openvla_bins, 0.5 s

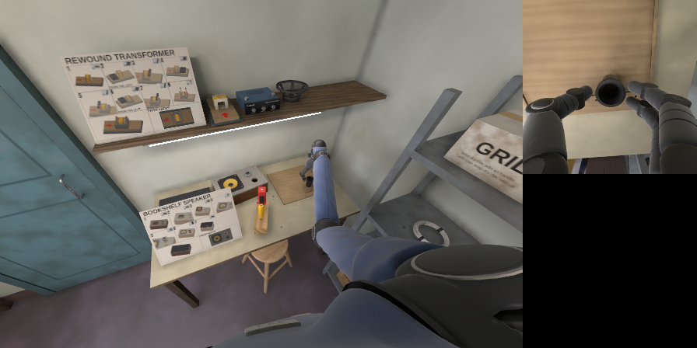R 326 28 1237, 0 70 71, 98 -14 13, 59, tips 0 -41 177, 15 40 178, -15 40 178. Base. Head -20 44. Camera 1753, 0 -71 -70

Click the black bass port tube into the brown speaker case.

128 128 128 128 128 128 46 128 138 128 128 118 128 128 118 128 128 128 128 128 128
